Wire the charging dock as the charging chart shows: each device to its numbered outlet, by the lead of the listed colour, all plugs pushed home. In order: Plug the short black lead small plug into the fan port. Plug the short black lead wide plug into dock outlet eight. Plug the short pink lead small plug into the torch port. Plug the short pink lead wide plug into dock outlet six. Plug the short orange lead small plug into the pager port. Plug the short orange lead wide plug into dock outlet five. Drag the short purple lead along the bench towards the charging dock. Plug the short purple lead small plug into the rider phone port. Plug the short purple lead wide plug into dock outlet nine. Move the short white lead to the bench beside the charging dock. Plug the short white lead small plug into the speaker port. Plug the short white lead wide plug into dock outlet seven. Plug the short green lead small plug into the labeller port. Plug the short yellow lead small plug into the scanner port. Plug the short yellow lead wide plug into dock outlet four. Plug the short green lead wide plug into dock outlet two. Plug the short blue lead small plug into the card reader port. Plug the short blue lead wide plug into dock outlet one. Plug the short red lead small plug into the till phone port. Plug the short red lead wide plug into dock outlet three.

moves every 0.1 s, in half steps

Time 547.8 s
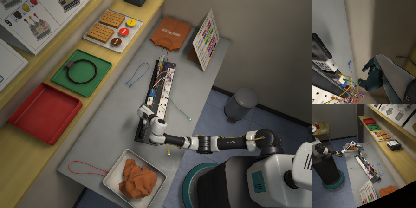C563 R491782386515563576404492525013t515527624i516567625m506543574r490540566l479539559e578784329

hold
hold
Rt500499501i500502501
Rt500491502i499511502
Rt500477502i499525502
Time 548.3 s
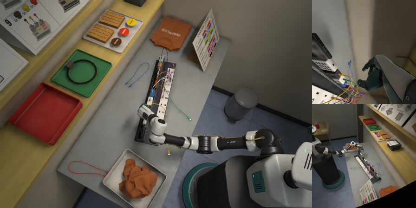C563 R491782386515563576404492525021t515522626i515573627m506543574r490540566l479539559e577784329

Rt500467499i500530499
Rt500470497i500527496
hold
hold
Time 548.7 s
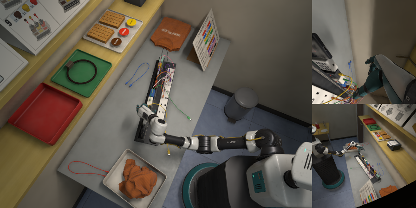C563 R491782386515563576404492525069t515489624i515604624m506543574r490540566l479539559e577784329

Rt500497499
hold
hold
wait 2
R516504480483500506500t500506502i500495502
